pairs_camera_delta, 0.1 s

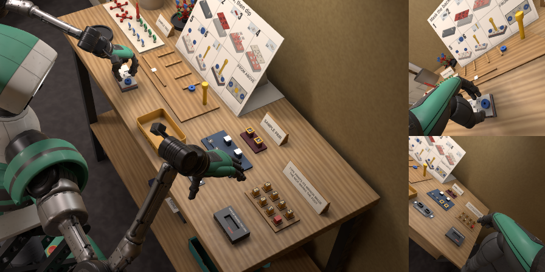R 19 110 1281, -1 67 75, 79 -45 41, 96, tips 15 -12 123, 21 106 124, 4 106 125, -13 107 122, -28 104 102. L -264 -206 1838, -2 67 75, -74 49 -46, 32, tips 15 -24 125, 23 -70 126, 6 -71 125, -10 -40 66, -21 -39 60. Base. Camera 1292, 1 -67 -75

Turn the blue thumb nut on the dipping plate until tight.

R: position x=+0 y=+1 z=+0 | L: position x=+0 y=+1 z=-2 rotation rx=+0.8 ry=-16.1 rz=-18.4 grip=+1 thumb thumb_x=+0 thumb_y=+0 thumb_z=+0 index index_x=+0 index_y=+0 index_z=+0 middle middle_x=+0 middle_y=+0 middle_z=+0 ring ring_x=+0 ring_y=+0 ring_z=+0 little little_x=+0 little_y=+0 little_z=+0 | base forward=+0 left=+0 turn_left=+0.0
